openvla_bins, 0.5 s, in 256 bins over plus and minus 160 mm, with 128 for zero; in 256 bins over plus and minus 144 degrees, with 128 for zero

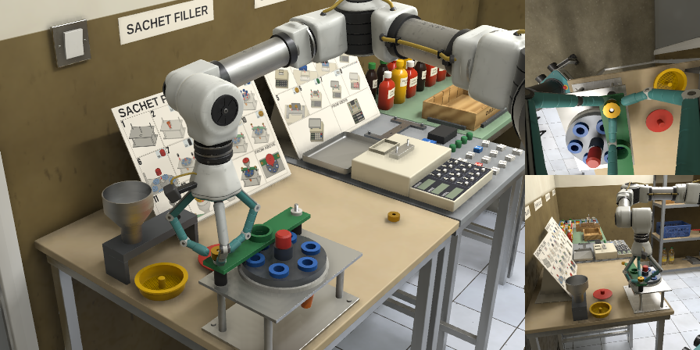R -72 155 1137, 1 90 44, -20 -43 88, 33, tips 0 -22 168, 20 11 167, -20 12 168. Base. Camera 776, -1 -90 -44

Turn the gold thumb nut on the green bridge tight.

129 128 128 127 77 103 43 128 130 129 127 127 129 130 126 128 128 128 128
